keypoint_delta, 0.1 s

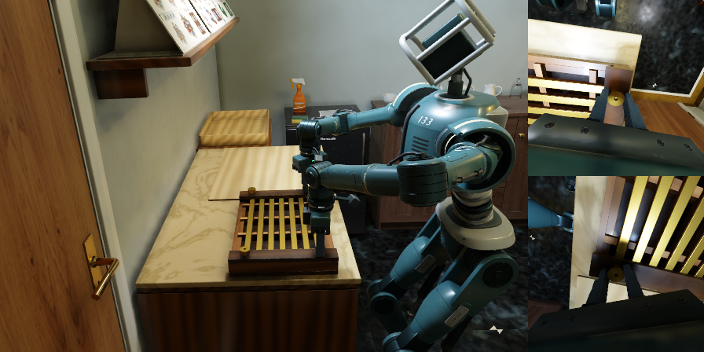R 130 635 1369, 0 100 0, -90 0 -44, 27. L 120 636 990, 0 100 0, -13 0 -99, 27. Base. Camera 708, -2 39 92, 100 4 0

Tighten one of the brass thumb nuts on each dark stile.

R500500500477500485524500515 L501500501499500527499500472 B500500500
